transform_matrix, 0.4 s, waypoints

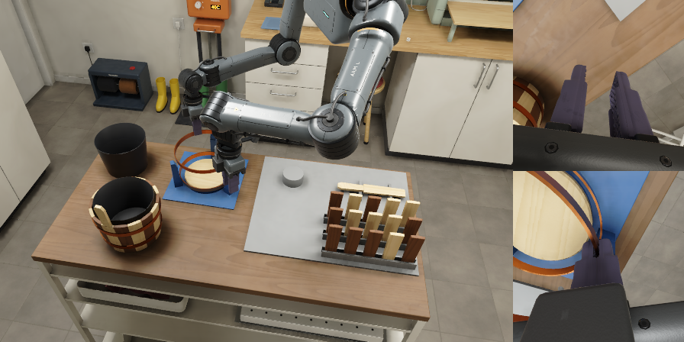R 458 -156 157, -1 10 -100, 7 -99 -10, 3. L 421 270 280, 1 0 -100, -25 97 0, 25. Base. Camera 579 1110 1155, -19 -69 -69, -96 26 1
right matrix: 0.997 0.074 -0.009 0.458 0.074 -0.993 0.096 -0.156 -0.001 -0.096 -0.995 0.157; gripper: 0.003
left matrix: -0.969 -0.247 0.005 0.421 -0.247 0.969 0.001 0.270 -0.005 0.000 -1.000 0.280; gripper: 0.025
base: 0.000 0.000 0.000

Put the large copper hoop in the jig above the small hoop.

right matrix: 0.997 0.074 -0.009 0.459 0.074 -0.990 0.122 -0.156 0.000 -0.122 -0.993 0.144; gripper: 0.000
left matrix: -0.969 -0.247 0.006 0.421 -0.247 0.969 0.001 0.270 -0.006 0.000 -1.000 0.280
